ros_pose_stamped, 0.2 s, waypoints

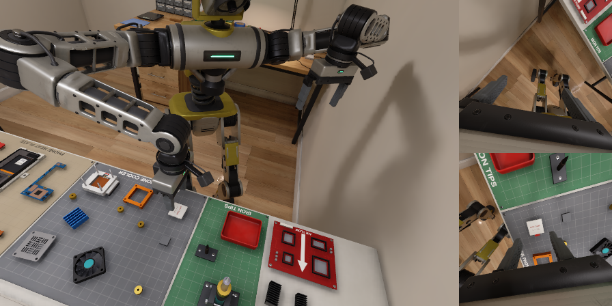R 415 -197 83, 0 0 -100, 81 -59 0, 56. L 319 231 260, 0 0 -100, -1 -100 0, 110. Base. Camera 741 -228 571, -64 31 -70, 32 94 13
right_pose: {position: {x: 0.4155, y: -0.1972, z: 0.0830}, orientation: {x: 0.892, y: 0.453, z: -0.003, w: 0.001}}
right_gripper: {position: 0.0559}
left_pose: {position: {x: 0.3187, y: 0.2314, z: 0.2604}, orientation: {x: 1.000, y: -0.004, z: 0.000, w: 0.001}}
left_gripper: {position: 0.1100}
base: {forward: 0.0000, left: 0.0000, turn_left: 0.000}

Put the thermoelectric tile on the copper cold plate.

right_pose: {position: {x: 0.4171, y: -0.1962, z: 0.0539}, orientation: {x: 0.894, y: 0.449, z: 0.001, w: 0.001}}
left_pose: {position: {x: 0.3185, y: 0.2310, z: 0.2604}, orientation: {x: 1.000, y: -0.004, z: 0.000, w: 0.001}}
base: {forward: -0.0001, left: 0.0000, turn_left: 0.000}
